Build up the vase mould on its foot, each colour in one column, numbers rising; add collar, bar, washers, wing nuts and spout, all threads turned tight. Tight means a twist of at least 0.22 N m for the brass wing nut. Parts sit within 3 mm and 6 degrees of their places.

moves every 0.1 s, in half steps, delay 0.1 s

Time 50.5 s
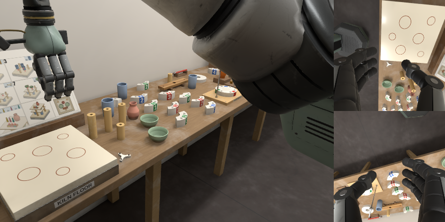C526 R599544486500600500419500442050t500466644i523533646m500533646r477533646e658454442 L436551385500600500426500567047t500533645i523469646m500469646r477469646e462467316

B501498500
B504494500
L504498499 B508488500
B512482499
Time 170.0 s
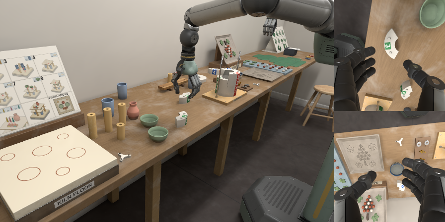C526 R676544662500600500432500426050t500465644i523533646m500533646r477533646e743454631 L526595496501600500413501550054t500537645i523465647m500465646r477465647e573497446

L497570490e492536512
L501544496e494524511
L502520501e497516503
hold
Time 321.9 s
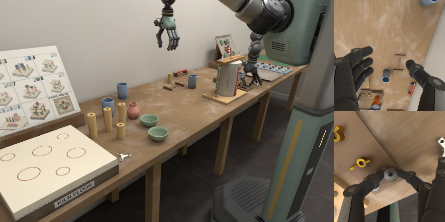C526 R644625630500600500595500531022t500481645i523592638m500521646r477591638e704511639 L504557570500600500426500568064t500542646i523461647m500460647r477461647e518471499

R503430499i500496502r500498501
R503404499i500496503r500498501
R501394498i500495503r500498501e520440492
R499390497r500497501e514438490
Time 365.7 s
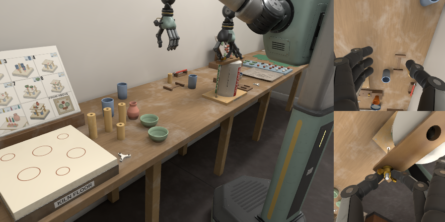C526 R582569571501600500600499509011t500481643i523589640m500509645r477593637e641459601 L504556570500600500426500568064t500542646i523461647m500460647r477461647e518470499

R500496500499578502500i500501499r500495503
R500496500500576500500
R500496500500578500500e495516509
R499498502500576500500r500497502
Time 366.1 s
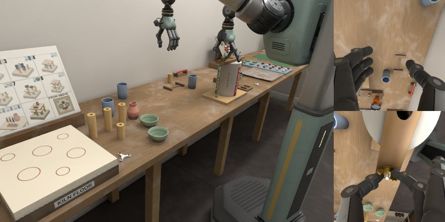C526 R582569570500600500589500454011t500481643i523585642m500509645r477586641e641464605 L504557570500600500426500568064t500542646i523461647m500460647r477461647e518471499

R501496503500576500500
R501496503500578500500
R501498503500576500500r500500499
R503496503500572500500
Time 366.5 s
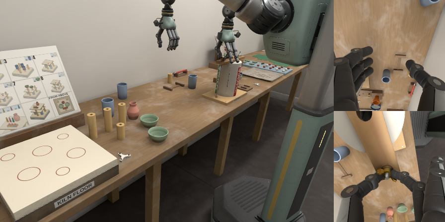C526 R581569570500600500550500414011t500480643i523584643m500509645r477584643e640468607 L504557570500600500426500568064t500542646i523461647m500460647r477461647e518470499

R503496503502562501500r500500499e498510506
R505498504503538499500r500496502
Rr500494503
R505496504500506500500
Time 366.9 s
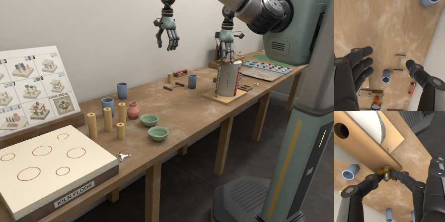C526 R581569570500600500513500401011t500480643i523584643m500509645r477583643e640470609 L504557570500600500426500568064t500542646i523461647m500460647r477461647e518470499

hold
R507498505500506500500
R507498505500518500500
R505496504502532501500
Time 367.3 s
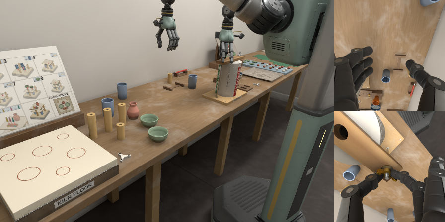C526 R581569570500600500511500401011t500480643i523584643m500509645r477578645e640471609 L504557570500600500426500568064t500542646i523461647m500460647r477461647e518470499

R507498505502542501500
R507498505500544500500
R507498505501530498500
hold
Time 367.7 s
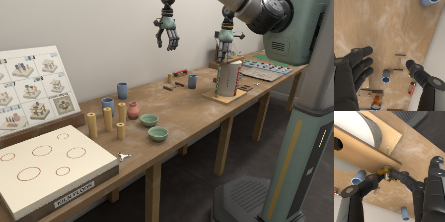C526 R581569570499600500490500401011t500480643i523584643m500509645r477578645e640473610 L504557570500600500426500568064t500542646i523461647m500460647r477461647e518470499

hold
Rt500511496i500504498m500478488
Rt500504499i500501499m500492497
Rt500499500i500499500m500500501
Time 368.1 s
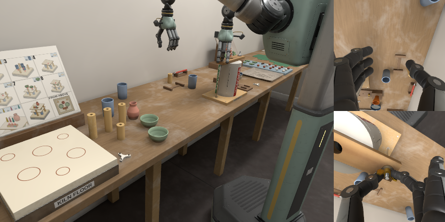C526 R581569570500600500483500401011t500480643i523584643m500509645r477578645e639473610 L504557570500600500426500568064t500542646i523461647m500460647r477461647e518470499

Ri500499501m500501500
R508498503t500499500
Rt500498500m500500499
Rt500495500i500502499m500503499r500505498
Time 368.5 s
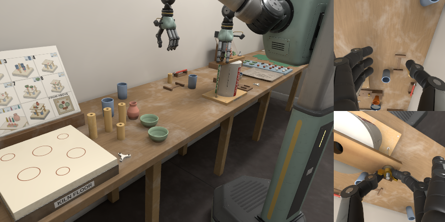C526 R581569570500600500482500402015t500480643i523585643m500512646r477578645e639473610 L504557570500600500426500568064t500542646i523461647m500460647r477461647e518470499

R508498501500504500500t500494500i500503498m500504499
R506498500m500504500
Rt500496500r500501499
hold
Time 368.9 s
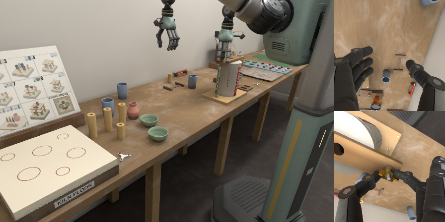C526 R581569571500600500481500402024t500474643i523585642m500516645r477582643e640473610 L504557570500600500426500568064t500542646i523461647m500460647r477461647e518470499

Rt500499501i500517487m500499500r500520486
Rt500504500i500515489m500494498r500515490
Rt500506500i500509494m500491498r500504498
Rt500505499i500499500m500494498r500493504
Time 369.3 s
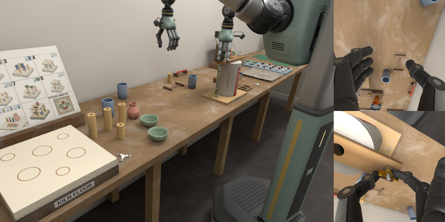C526 R581569570500600500480500402023t500474644i523595636m500514645r477596634e640473610 L504557570500600500426500568064t500542646i523461647m500460647r477461647e518470499

R503496499t500502500i500498502m500498500r500496503
R503482499t500500499i500500501m500500499r500502498
R504466499t500499500i500499501m500500499r500506496
R506456502i500501499
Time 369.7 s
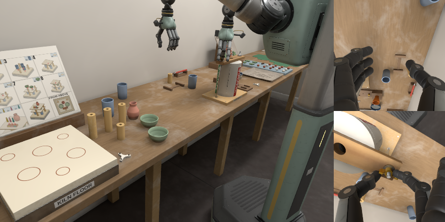C526 R581567571500600500481500402022t500474644i523594636m500514645r477592637e640472610 L504557570500600500426500568064t500542646i523461647m500460647r477461647e518470499

R507456509500494500500i500501499m500501500r500503498
R522472535500480500500i500506495m500506502r500504497e535476510
R537488564500466500500t500500501i500505496m500507502r500505496
R549498585500456500500t500501501i500504497r500505496
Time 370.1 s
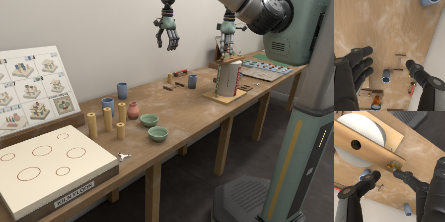C526 R584559576500600500491500400025t500474644i523593637m500517646r477597634e645467611 L504557569500600500426500568064t500542646i523461647m500460647r477461647e518471499

R554502595502450501500t500502501i500509492m500504501r500504497
R554504595502446501500t500503500i500509493r500503498
R554506595500446500500t500502500
R554508595500446500500i500504496m500501500e567494526
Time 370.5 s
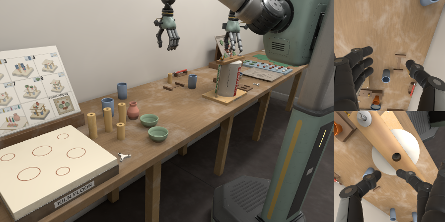C526 R595560596500600500529500404028t500475645i523599632m500521647r477603629e660465619 L504557570500600500426500568064t500542646i523461647m500460647r477461647e518471499

R554510593502446501500i500502498
R554516593502446501500r500501499
R551524590502446501500
R549532585502444501500i500501499
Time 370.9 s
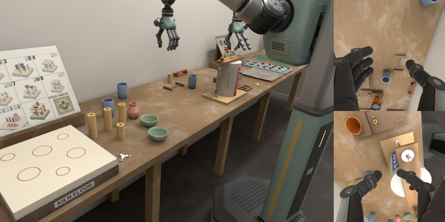C526 R606563617500600500565500424028t500476645i523602630m500522647r477601630e675465625 L504557570500600500426500568064t500542646i523461647m500460647r477461647e518471499

R543542577502444501500e525514513
R539554569502444501500r500502498e516522514
R534564561502446501500e514548526
R531580551502446501500e510578537
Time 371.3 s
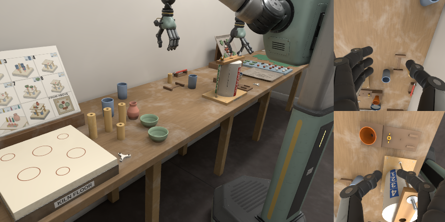C526 R615574634500600500590500457028t500476645i523602629m500522647r477601631e683468628 L504557570500600500426500568064t500542646i523461647m500460647r477461647e518471499

R526592541502448501500e506586536
R521602531502450501500e496582528
R513606517502452501500
R506602506502458501500e478572515
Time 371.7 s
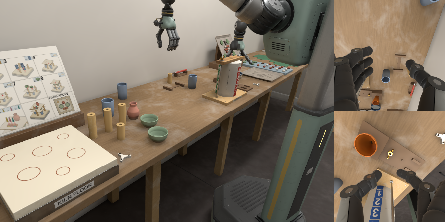C526 R619595642500600500600500494028t500476645i523603629m500522647r477601631e685485635 L504557570500600500426500568064t500542646i523461647m500460647r477461647e518471499

R504598501502464501500e483572513
R503574499502474501500e483554507
R503550499500484500500
R501520498500492500500
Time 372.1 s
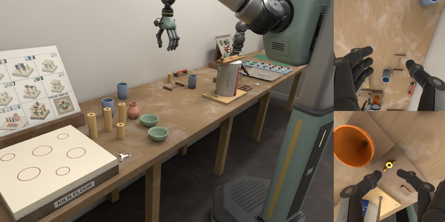C526 R620614643500600500598500519028t500476645i523603629m500522647r477601631e681499638 L504557570500600500426500568064t500542646i523461647m500460647r477461647e518471498

hold
hold
R503498499
R503500499
R503512499499504502500
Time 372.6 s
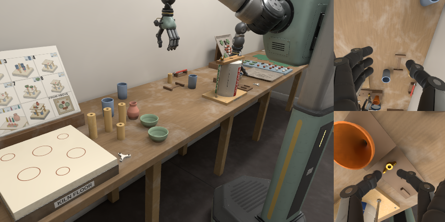C526 R620616643500600500598500521028t500476645i523603629m500522647r477601631e680500638 L504556570500600500426500568064t500542646i523461647m500460647r477461647e518471498

R503524497
R505534498500504500500e495534502
R503534497e499542504
R503528499e499536502
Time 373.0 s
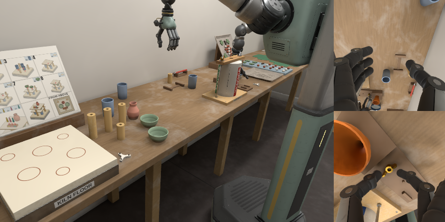C526 R620621643500600500598500518028t500476645i523603629m500522647r477601631e680505638 L504556570500600500426500568064t500542646i523461647m500460647r477461647e518470499

R503520499e496522501
R502508501502500501500
hold
hold
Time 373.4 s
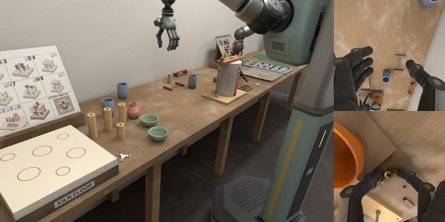C526 R620625643500600500598500518028t500476645i523603629m500522646r477601631e680509639 L504556570500600500426500568064t500542646i523461647m500460647r477461647e518470498

hold
R503502499
R500500500t500501500m500499500r500502498
Rt500504500m500496500
hold
Rt500504500m500496500
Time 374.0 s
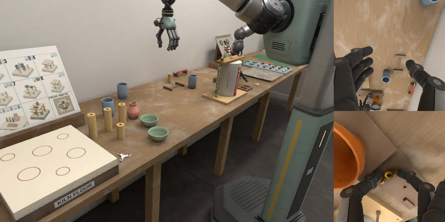C526 R620625643500600500598500518027t500477645i523603629m500521646r477601631e680509639 L504557570500600500426500568064t500542646i523461647m500460647r477461647e518471499

Rt500504500m500496500
R505500498t500504500m500496500
Rt500504500m500496500
Rt500504500m500496500
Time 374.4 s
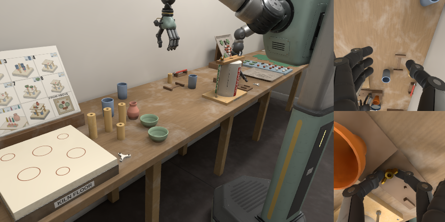C526 R620625643500600500598500518018t500481645i523603629m500517646r477600631e680509639 L504557570500600500426500568064t500542646i523461647m500460647r477461647e518471499

R503500499t500504500m500496500
Rt500501499m500497499r500502498
Rt500505498i500497503m500491497r500500499
Rt500509497i500494505m500486494r500497503
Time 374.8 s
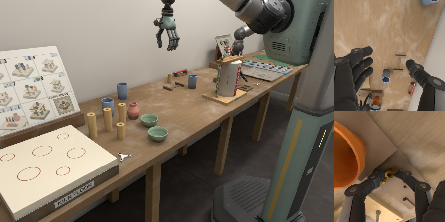C526 R620625643500600500598500518014t500483645i523603629m500515647r477600631e680509639 L504557570500600500426500568064t500542646i523461647m500460647r477461647e518471499

Rt500510496i500494505m500485493r500494504
Rt500511496i500494505m500485494r500494505
Ri500494505r500494505
Rt500507498i500493505m500491497r500493504
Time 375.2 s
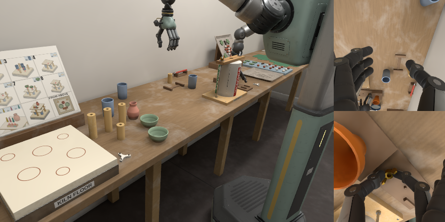C526 R620625643500600500598500518012t500484644i523597634m500513646r477594636e680509639 L504557570500600500426500568064t500542646i523461647m500460647r477461647e518471499

Rt500504499i500493505m500494498r500496502
R503496499i500496503r500500499
R503484499t500506498i500496503m500491497r500504497
R501464498t500504499i500499501m500494498r500506496
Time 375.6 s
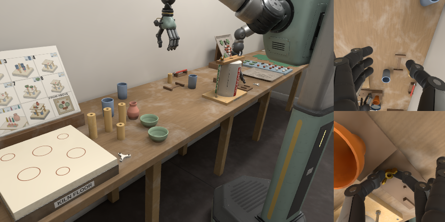C526 R620625643500600500598500518013t500483645i523590639m500514646r477585642e680509639 L504557570500600500426500568064t500542646i523461647m500460647r477461647e518471499

R500434500i500502498
R501412498r500506496
R501398498
R501396496t500505498i500504497m500493497
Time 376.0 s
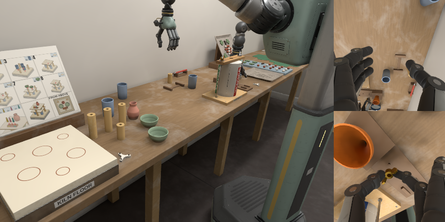C526 R620615643500600500598500518013t500483645i523588640m500514646r477587641e684501639 L504557570500600500426500568064t500542646i523461647m500460647r477461647e518470498

R500396487498498499500t500506498i500504497m500491497r500503498e512440489
R498396476498496499500t500507497i500503498m500489496r500501499e509436486
R496402463500496500500t500508497m500488495
R496406452500496500500t500509496i500502498m500487494
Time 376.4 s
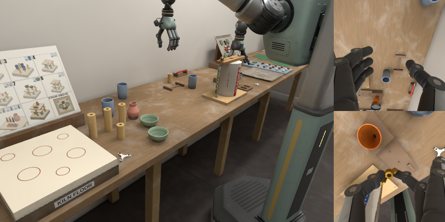C526 R620589640500600500598500520012t500484645i523587641m500513646r477589640e688488636 L504557570500600500426500568064t500542646i523461647m500460647r477461647e518471499

R495412443498494499500t500510496m500485493r500502499e497442480
R492416438498492499500m500485494r500503498e490432473
R490418431500490500500e489436471
R492426427500490500500e487436466
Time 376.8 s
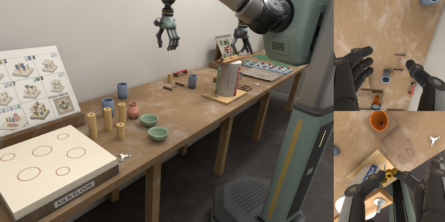C526 R618570628500600500597500524011t500484644i523585643m500513646r477587642e689475632 L504556570500600500426500568064t500542646i523461647m500460647r477461647e518470499

R492436427498492499500t500508497m500488495e487442466
R492448432498492499500t500509497m500486495
R498476453498494499500m500486494
R500502477t500508497m500488495
